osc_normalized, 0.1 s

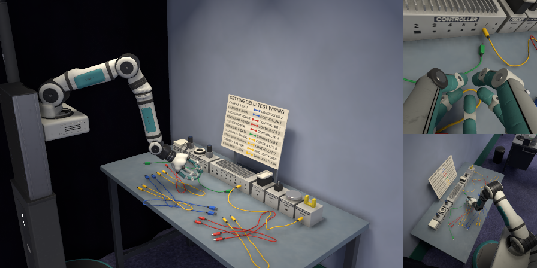R 589 -372 915, 63 -48 -60, -76 -51 -40, 21, tips 0 -18 147, 18 -6 146, 11 15 146, -11 15 147, -17 -6 147. Base. Camera -459 -1714 1748, 59 73 -34, 78 -63 0

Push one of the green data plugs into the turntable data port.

[-0.002, -0.011, 0.002, -0.012, 0.070, -0.064, 0.73, 0.000, 0.000, 0.000, 0.000, 0.000, 0.000, 0.000, 0.000, 0.000, 0.000, 0.000, 0.000, 0.000, 0.000, 0.000, 0.000, 0.000, 0.000]
